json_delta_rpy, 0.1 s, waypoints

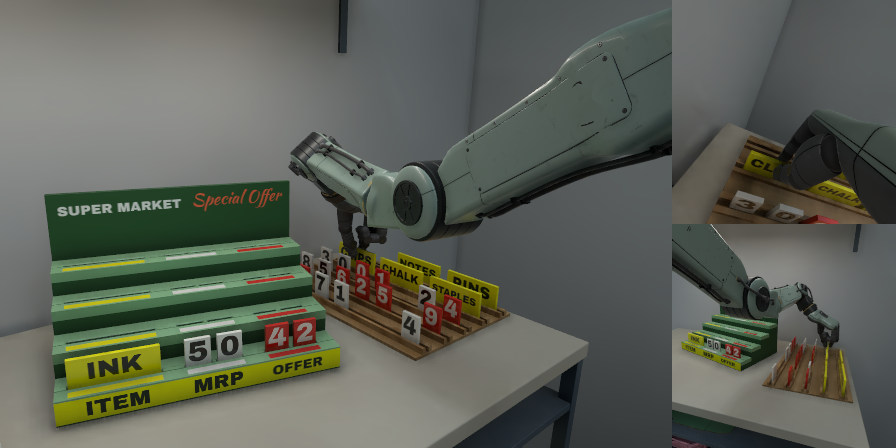R 834 -23 56, 17 -4 -98, 17 -98 7, 0, tips 19 46 150, 22 68 151, 8 53 90, -13 48 80. Base. Camera -169 424 416, 90 -35 -27, -36 -93 3

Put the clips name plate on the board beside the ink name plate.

{"arm": {"position": {"x": 0.2, "y": -0.1, "z": -0.6}, "rotation": {"roll": 0.1, "pitch": -0.1, "yaw": 0.4}, "thumb": {"thumb_x": 1.0, "thumb_y": 8.8, "thumb_z": -4.1}, "index": {"index_x": 1.1, "index_y": -8.8, "index_z": -4.0}, "middle": {"middle_x": 0.0, "middle_y": 0.0, "middle_z": -2.8}, "ring": {"ring_x": 0.0, "ring_y": 0.0, "ring_z": -3.0}}, "base": {"forward": -0.1, "left": 0.0, "turn_left": 0.0}}
